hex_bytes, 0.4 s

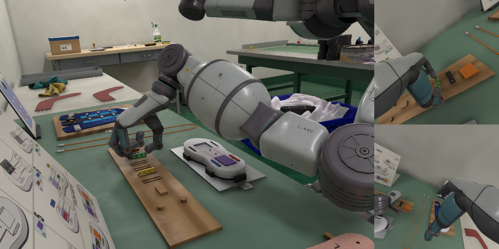R -97 -88 953, 0 100 0, -97 0 -25, 119, tips 21 -14 152, 30 130 154, 6 130 155. L -145 319 725, -2 100 -1, 91 2 42, 18, tips 25 -31 134, 26 -84 135, 9 -54 85. Camera 351, -2 32 95, 100 7 0

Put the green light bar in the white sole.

8018008008008008000008008008008008008008008008007B69D46E37FA811C20F967F38007FA8008008008007FF7C5
